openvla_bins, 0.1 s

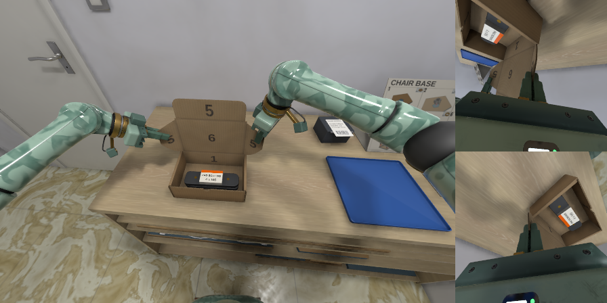R 101 -41 546, -17 57 81, -58 60 -55, 2. L -211 -53 569, 70 13 71, -47 -66 59, 2. Base. Head 0 48. Camera 565, 0 -67 -74

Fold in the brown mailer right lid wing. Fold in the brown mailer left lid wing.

124 130 126 128 146 147 1 131 131 125 128 111 108 0 128 128 128 128 128
